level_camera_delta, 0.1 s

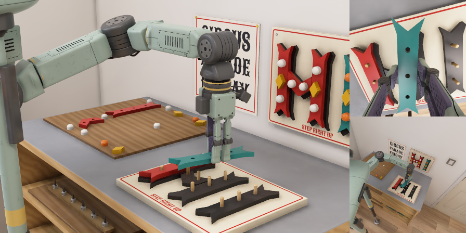R 91 458 1190, -1 100 0, 41 0 -91, 35. Base. Camera 556, 0 30 95, 100 1 0

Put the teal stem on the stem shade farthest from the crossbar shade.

R524501447500482499491 B500500500
